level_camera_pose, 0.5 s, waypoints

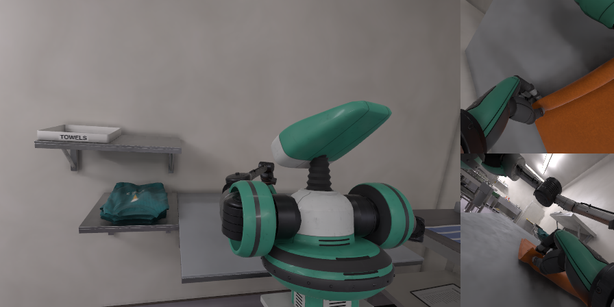R 244 501 1003, -64 75 -16, -73 -66 -16, 0, tips 14 44 123, 17 60 127, 4 57 126, -12 50 122, -27 51 110. L 218 501 1216, -42 91 2, -89 -40 -24, 13, tips 15 -33 125, 21 -60 126, 4 -61 126, -13 -60 122, -28 -62 109. Base. Camera 1354, 2 19 98, 100 -9 0
R561625501436575484427434484000t500500500i500500500m500500500r500500500l500500500 L554625554458591502411460476013t500500500i500500500m500500500r500500500l500500500 B500500500

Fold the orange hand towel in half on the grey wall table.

Rt505528485i502476490m501489495r499500499 L558619555464593505409466476030t500510500i500491499m500492500r500490500l500491500
